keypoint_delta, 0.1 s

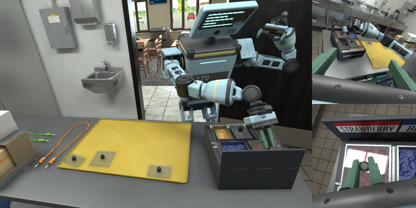R 403 492 566, 15 79 -59, -97 2 -22, 18. L 635 172 1099, -63 30 -72, -78 -19 60, 110. Base. Camera 653, -3 44 90, 100 7 0

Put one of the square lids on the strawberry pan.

R500502499514501505486502499 L500500500 B500500500
